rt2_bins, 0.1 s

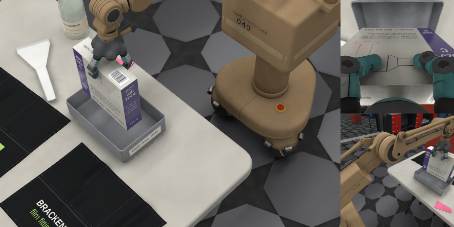R 815 -49 1034, 9 0 -100, 50 86 4, 70, tips 0 -38 117, 33 19 118, -51 30 119. Camera 1443 954 2348, -38 -45 -81, -72 69 -4

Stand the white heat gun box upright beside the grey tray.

0 126 135 128 128 128 128 150 128 128 128 128 128 128 128 128 128
